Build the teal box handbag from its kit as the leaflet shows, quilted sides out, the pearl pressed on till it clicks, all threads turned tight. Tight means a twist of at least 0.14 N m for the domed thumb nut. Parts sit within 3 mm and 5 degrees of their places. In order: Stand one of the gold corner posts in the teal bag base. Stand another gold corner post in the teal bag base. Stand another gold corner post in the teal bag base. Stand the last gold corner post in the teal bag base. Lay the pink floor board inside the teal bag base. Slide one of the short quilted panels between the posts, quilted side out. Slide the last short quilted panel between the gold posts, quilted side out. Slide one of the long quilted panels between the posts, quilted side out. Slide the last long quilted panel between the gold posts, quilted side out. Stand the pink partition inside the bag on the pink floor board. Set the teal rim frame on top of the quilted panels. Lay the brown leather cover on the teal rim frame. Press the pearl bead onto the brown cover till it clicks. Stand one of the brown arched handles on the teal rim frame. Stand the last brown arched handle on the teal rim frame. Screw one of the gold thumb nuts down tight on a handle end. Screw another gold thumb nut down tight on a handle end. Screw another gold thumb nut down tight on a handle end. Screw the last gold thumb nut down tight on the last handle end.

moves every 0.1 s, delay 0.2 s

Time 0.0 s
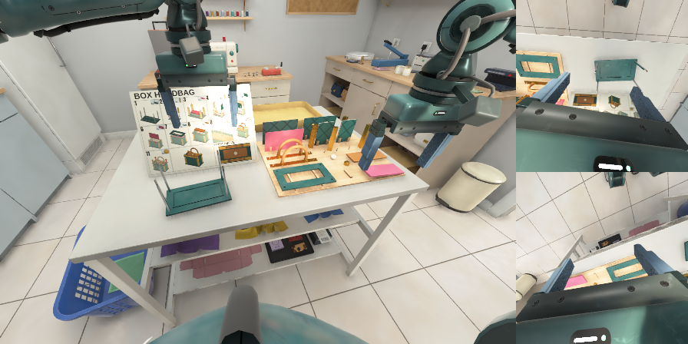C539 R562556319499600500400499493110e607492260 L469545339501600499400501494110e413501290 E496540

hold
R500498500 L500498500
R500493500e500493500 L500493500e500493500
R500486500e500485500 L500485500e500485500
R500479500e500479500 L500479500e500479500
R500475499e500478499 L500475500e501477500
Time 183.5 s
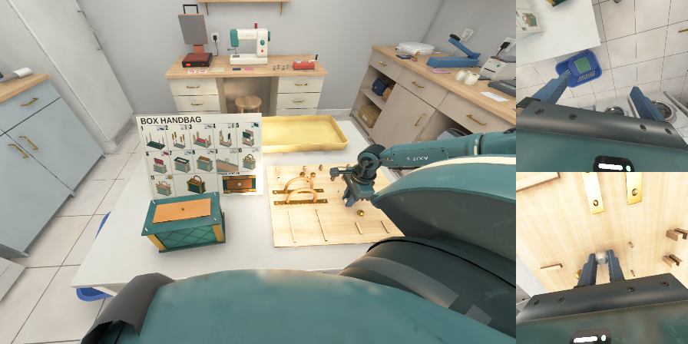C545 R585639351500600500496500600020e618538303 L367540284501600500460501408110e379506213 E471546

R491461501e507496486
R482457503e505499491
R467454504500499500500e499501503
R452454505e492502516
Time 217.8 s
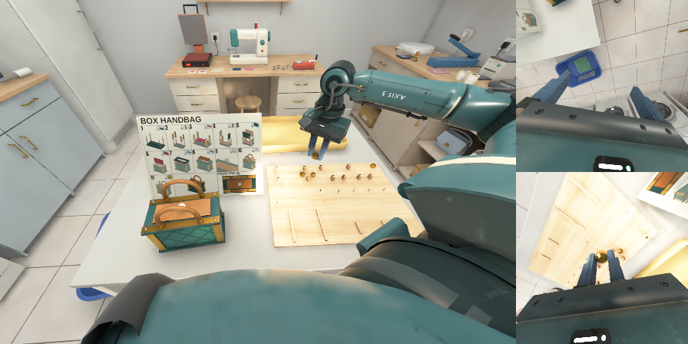C545 R543588358500600499418500557021e607536318 L367540284501600500460501408110e379506213 E471546

R439499502500477501500
R439500499500477501500
R440500497501477501500
R440500494501477500500
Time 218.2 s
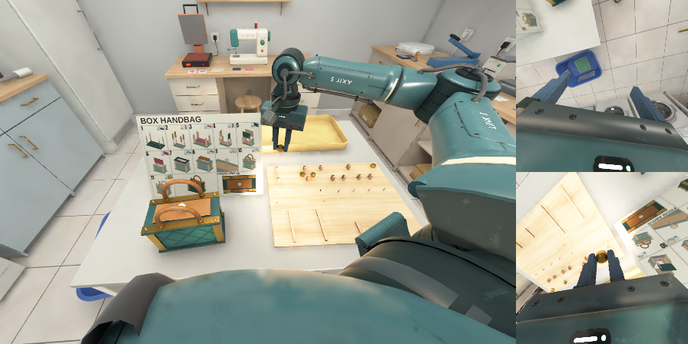C545 R517584360500600499403500526021e586534333 L367540284501600500460501408110e379506213 E471546

R440500491501477500500
R440500488500477500500e447496508
R440500486500477501500
R440500483500477501500
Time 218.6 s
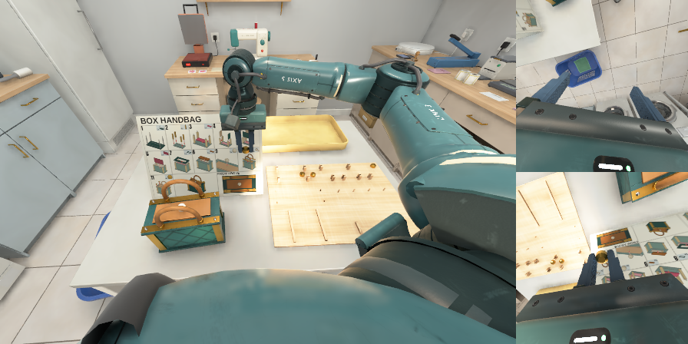C545 R491584358500600500400500492021e564535341 L367540284501600500460501408110e379506213 E471546

R440499480501476501500
R441500476501476500500
R441500474501477500500
R442500472500478500500
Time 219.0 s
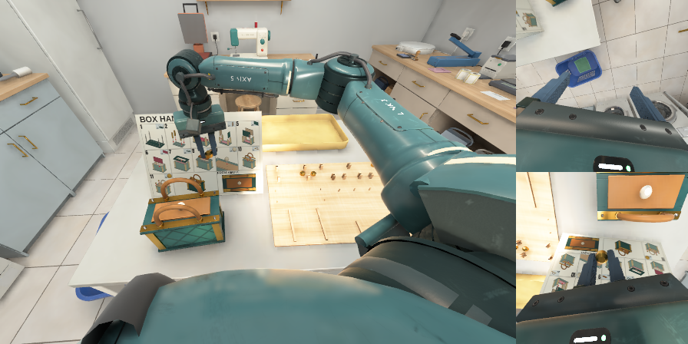C545 R465583351500600500409500458021e540532341 L367538284501600501460501408110e379505213 E471546

R444501470500478501500
R450504471500480501500
R459509475501484500500
R473520484501490500500
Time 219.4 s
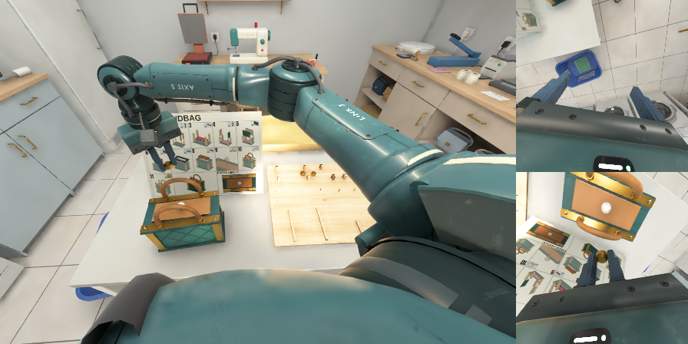C545 R441583339500600500428500431021e516532334 L367538284501600500460501408110e379505213 E471546

R485531491500494501500
R495537497
R499536499
R500525500
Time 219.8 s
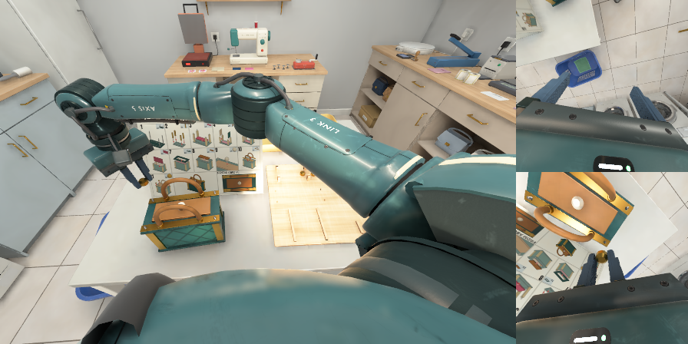C545 R428591331500600500441500419021e503536326 L367538284501600500460501408110e380505213 E471546

R500514500
hold
hold
hold
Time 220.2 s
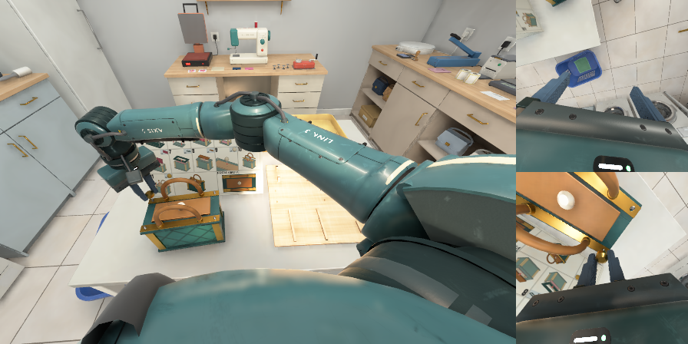C545 R428602331500600500441500419021e503542325 L367538284501600500460501408110e379505213 E471546

R500500500
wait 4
R500501500
R499502499
R498504498
R498505498500499500500
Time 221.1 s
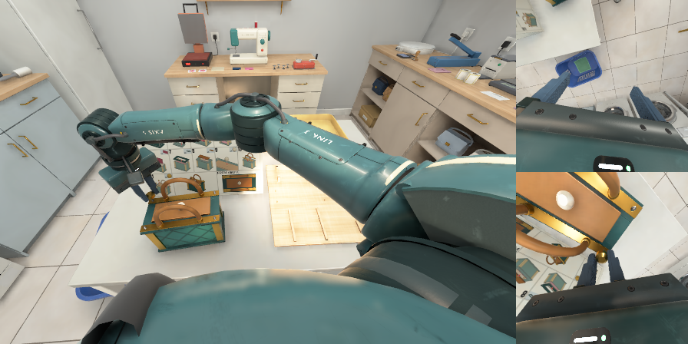C545 R428603331500600500441500419021e503542325 L367538284501600500460501408110e379505213 E471546

R499505499
R500505500
R500505500
R500505500
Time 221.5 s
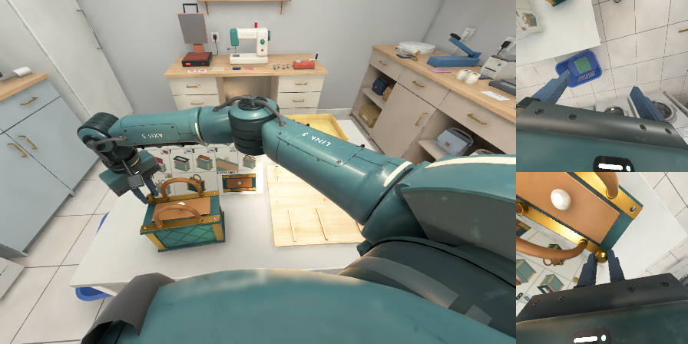C545 R427605330500600500442500419021e502543325 L367538284501600500460501408110e379505213 E471546

hold
R500501500
hold
hold
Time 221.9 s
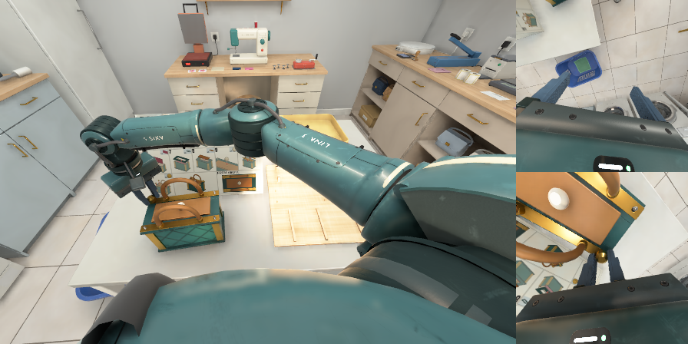C545 R427606330500600500442500419021e502544324 L367538284501600500460501408110e379505213 E471546

R500501500500512500500
R500501500500527500500
R500501500500542500500
R500501500500553500500
R500501500500559501500
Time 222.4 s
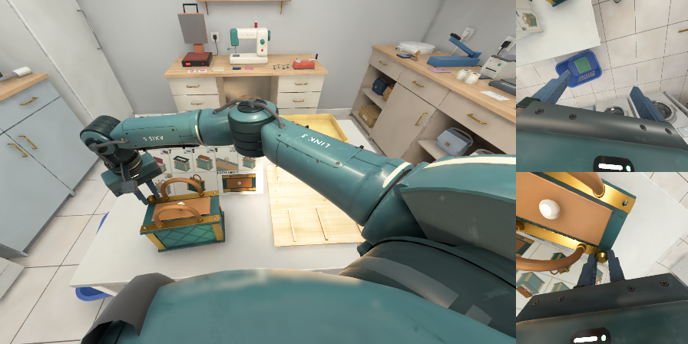C545 R427606330500600500423500436021e502544324 L367538284501600500460501408110e379505213 E471546

R500501500500561501500
R500501499500561500500
R500501499500561500500
R499501499500561501500
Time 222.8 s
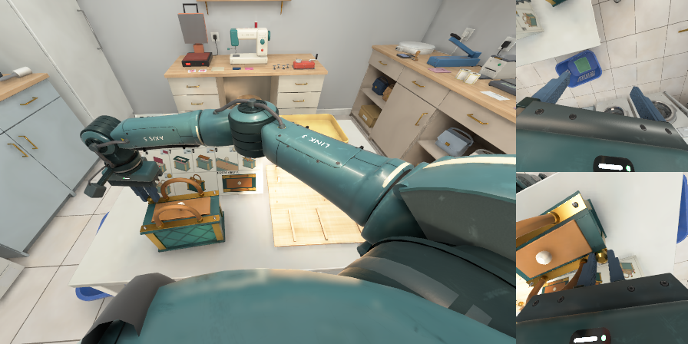C545 R427606330500600500401500516021e502544324 L367538284501600500460501408110e379505213 E471546

R499501500500560501500
R499501500500560501500
R499501500501561501500
R499501500501561501500
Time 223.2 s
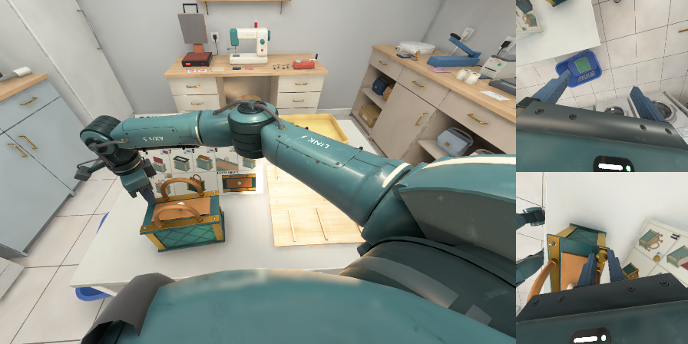C545 R427606330500600500449501586021e502545324 L367538284501600500460501408110e379505213 E471546

R499501500501560501500
R499501500500560501500
R499501500500560501500
R499501500501561501500
